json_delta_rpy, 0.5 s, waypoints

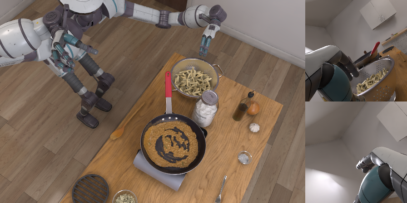R 508 -399 625, 99 -1 -14, 5 -92 39, 119, tips 21 -14 152, 30 130 154, 6 130 155. L 765 274 168, 15 -60 -78, -18 76 -62, 49, tips 22 -23 153, 30 -93 155, 6 -93 154. Camera 1063 -870 1479, -24 45 -86, 85 52 4

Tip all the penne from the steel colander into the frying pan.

{"right": {"position": {"x": -0.2, "y": 0.2, "z": 0.1}}, "left": {"position": {"x": 2.2, "y": -15.6, "z": -34.7}, "grip": 0.28, "thumb": {"thumb_x": 0.1, "thumb_y": -6.1, "thumb_z": 0.0}, "index": {"index_x": 0.0, "index_y": 9.7, "index_z": 0.0}, "middle": {"middle_x": 0.0, "middle_y": 9.6, "middle_z": 0.0}}}
